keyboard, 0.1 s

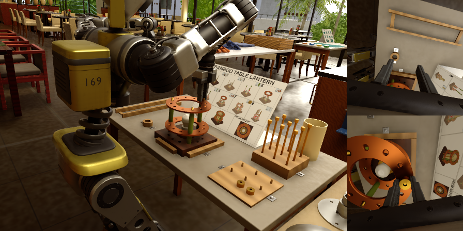R 143 351 1063, 0 100 0, 64 0 77, 24. L -101 295 1238, 1 100 0, 79 -1 62, 51. Base. Camera 1297, 3 38 92, 100 -7 0

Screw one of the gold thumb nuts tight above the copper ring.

R> e6 z15
